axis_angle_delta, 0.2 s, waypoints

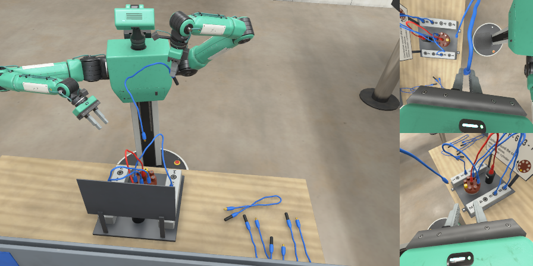R 466 -186 312, 43 60 -67, 81 -59 0, 34. L 463 133 551, -6 -16 -99, -94 33 0, 15. Base. Camera 1588 13 1219, -73 16 -66, 18 98 4

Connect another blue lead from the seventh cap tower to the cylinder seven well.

right position: 0.0 0.0 0.0
left position: -0.1 -2.6 0.2; rotation: -0.74 0.10 -0.66 0.6; gripper: 0.0
base: 0.0 0.0 0.0
